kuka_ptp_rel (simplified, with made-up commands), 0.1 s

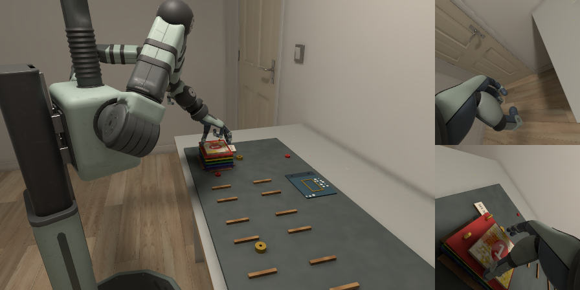R joints 147 -10 51 123 55 -7 52, 423 -48 91, -1 -3 -100, 91 -40 0, 81, tips 13 -9 103, 20 88 105, 5 89 105, -9 35 48. L joints 152 62 33 111 58 5 -39, 502 372 135, 0 0 -100, -99 -17 0, 17, tips 14 -19 90, 14 -60 91, 6 -36 63, -8 -34 56. Torso joints 630. Base. Camera -121 -791 469, 55 74 -39, 80 -60 -2

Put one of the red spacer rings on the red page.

R: PTP_REL {A1 0.55, A2 0.33, A3 0.22, A4 -0.05, A5 0.06, A6 -0.58, A7 -0.39}
R: SET_ring({ring_x 0.5, ring_y -0.5, ring_z 1.7})
L: GRIP(17.7)
